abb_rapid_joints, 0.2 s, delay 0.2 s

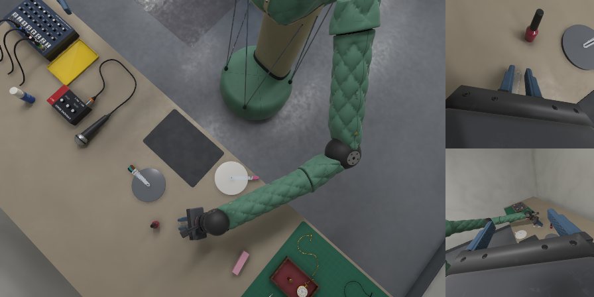R joints 44 42 -18 124 -75 53 -18, 675 -129 538, 23 97 -7, 97 -23 -3, 110. L joints 40 46 -41 80 -109 51 -21, 951 401 31, 56 -39 -74, -58 -82 -1, 22. Torso joints 729. Camera 773 435 1071, -14 -13 -98, -72 69 1
T_ROB_R: MoveAbsJ [43.6,42.4,-18.3,123.7,-75.3,53.4,-18.4], vmax, fine, tool0;
T_ROB_R: g_MoveTo 110.0;
T_ROB_L: MoveAbsJ [40.0,46.0,-40.8,80.3,-109.5,50.8,-21.2], vmax, fine, tool0;
T_ROB_L: g_MoveTo 22.1;
Set_torso [729.1];

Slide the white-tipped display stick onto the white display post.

T_ROB_L: MoveAbsJ [40.0,45.9,-40.8,80.0,-109.3,50.7,-21.5], vmax, fine, tool0;
